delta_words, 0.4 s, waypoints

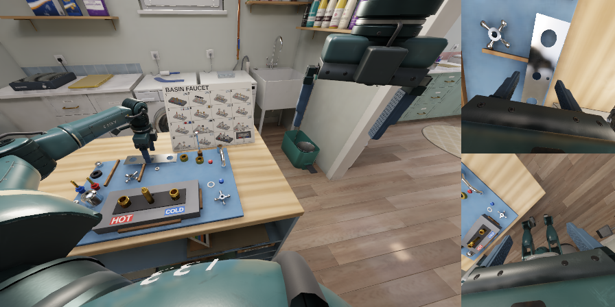R 180 135 232, 0 100 0, 94 0 -33, 110. L -348 438 502, -9 100 -2, -19 0 98, 72. Base. Camera 492, 0 66 76, 100 0 0

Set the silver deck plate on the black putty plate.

R right 0 L left 1 down 19 away 1 tipaway 0 B499500500
